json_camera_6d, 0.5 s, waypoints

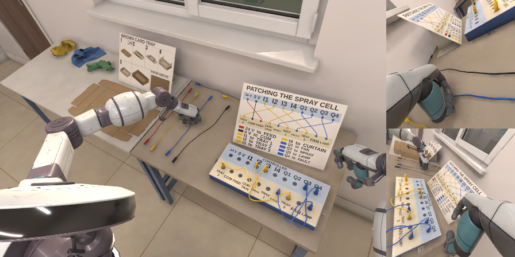R 513 154 888, 8 64 76, -20 -74 64, 19, tips 24 31 133, 25 86 135, 9 54 93. L -9 -32 1410, 13 50 86, -99 9 10, 0, tips 25 -50 135, 28 -66 137, 8 -55 93. Base. Camera 1084, -14 -61 -78
{"right": {"position": [0.513, 0.154, 0.888], "rotation": [-0.977, 0.203, -0.069, -0.199, -0.739, 0.644], "gripper": 0.019, "thumb": [0.024, 0.031, 0.133], "index": [0.025, 0.086, 0.135], "middle": [0.009, 0.054, 0.093]}, "left": {"position": [-0.009, -0.032, 1.410], "rotation": [0.033, 0.863, -0.503, -0.991, 0.094, 0.095], "gripper": 0.000, "thumb": [0.025, -0.050, 0.135], "index": [0.028, -0.066, 0.137], "middle": [0.008, -0.055, 0.093]}, "base": [0.000, 0.000, 0.000]}

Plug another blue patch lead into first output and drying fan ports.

{"right": {"position": [0.509, 0.154, 0.889], "rotation": [-0.977, 0.203, -0.069, -0.199, -0.739, 0.644], "gripper": 0.019, "thumb": [0.024, 0.031, 0.133], "index": [0.025, 0.086, 0.135], "middle": [0.009, 0.054, 0.093]}, "left": {"position": [-0.008, -0.066, 1.343], "rotation": [0.043, 0.862, -0.505, -0.991, 0.102, 0.090], "gripper": 0.001, "thumb": [0.024, -0.053, 0.132], "index": [0.029, -0.061, 0.134], "middle": [0.008, -0.055, 0.085]}, "base": [0.000, 0.000, 0.000]}
